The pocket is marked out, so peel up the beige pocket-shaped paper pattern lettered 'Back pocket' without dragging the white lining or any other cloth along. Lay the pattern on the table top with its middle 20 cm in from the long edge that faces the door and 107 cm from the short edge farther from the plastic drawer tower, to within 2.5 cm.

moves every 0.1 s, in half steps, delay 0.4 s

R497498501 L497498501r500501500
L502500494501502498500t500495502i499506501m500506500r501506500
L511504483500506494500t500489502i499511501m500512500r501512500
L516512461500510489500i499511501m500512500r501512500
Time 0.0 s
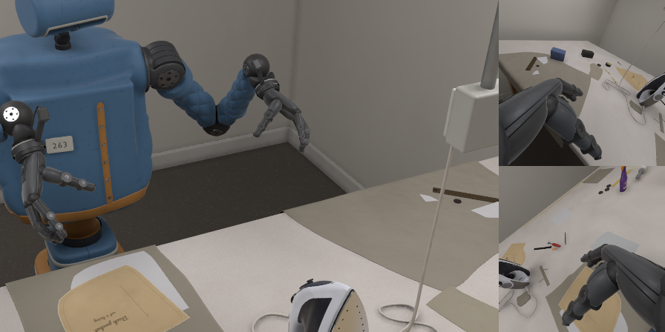C530 R419692528581558493464539415096t517487622i529606624m506607625r482607621e319681537 L526705634480562424402486515096t517513622i529394624m506393625r482393621e481733714

L518520440497514484500t500489500i499512500m500512500r501512500
L506524426499520480500t500490500i499512500m500512500r501512500
L489526415500522477500t500490500i499511500m500512500r501511500
L468526414498522476500t500491500i500504500m500505500r500505500
L449524418497520478500t500497500i500503500m500504500r500503500
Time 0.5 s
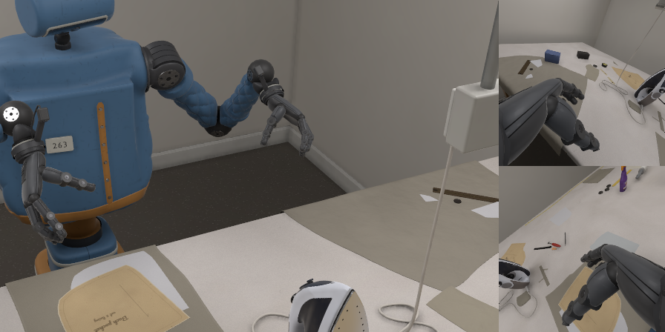C530 R419692528581558493464539415096t517487622i529606624m506607625r482607621e319681537 L528707627479563425402492521080t517502624i528406625m506405625r483406621e483733713

L437522422499518480500t500498500
L429520427498518482500t500497500i500503500
L425518432497516484500t501481498i499511499m500506499
L421514437497516484500t500500499i500501500m500501500
L418514440498514487500t500503500i500497500m500499500
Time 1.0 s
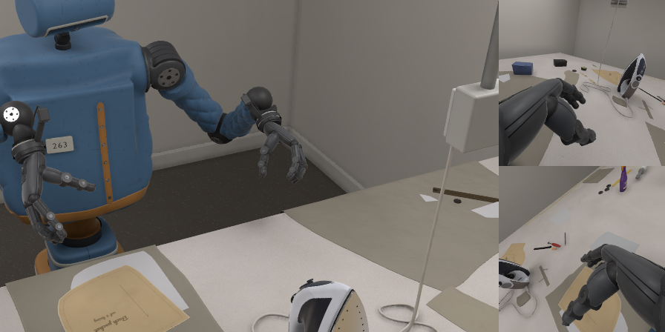C530 R419692528581558493464539415096t517487622i529606624m506607625r482607621e319681537 L521715604478567429409511540056t517490624i527418625m506418625r484418621e486735706

L417514442498514487500
L416514444498514487500
L416514446500514487500i500499500m500499500
L416514446500514487500
L416514444498512487500
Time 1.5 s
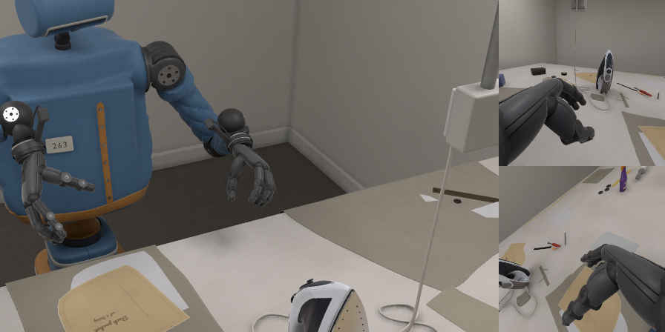C530 R419692528581558493464539415096t517487622i529606624m506607625r482607621e319681537 L500721586478570432418525552049t517486623i526421625m506420624r484418621e484741695

L416514444498512487500
L416514444500514487500
L423512448500514489500
L431510456499512491500
L446508467498508493500
